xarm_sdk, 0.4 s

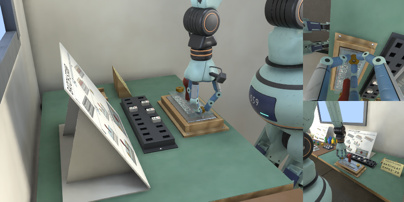R 321 72 886, 0 0 -100, 94 -33 0, 19, tips 0 -16 145, 16 7 146, -15 11 146. Base. Camera 741 941 1307, -27 -88 -38, -95 32 -5
arm.set_servo_cartesian([320.6, 72.0, 886.3, 179.8, 0.1, 70.8])
arm.set_gripper_position(115)
arm.move_thumb(0.0, -16.3, 145.0)
arm.move_index(16.4, 6.9, 145.6)
arm.move_middle(-15.2, 11.0, 145.8)
base.move(0.0, 0.0, 0.0)

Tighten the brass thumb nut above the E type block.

arm.set_servo_cartesian([321.4, 73.2, 887.2, 180.1, -0.3, 23.8])
arm.set_gripper_position(28)
arm.move_thumb(0.0, 7.6, 130.3)
arm.move_index(-17.6, -6.1, 121.6)
arm.move_middle(15.2, -10.6, 120.8)
base.move(-0.2, 0.0, 0.0)
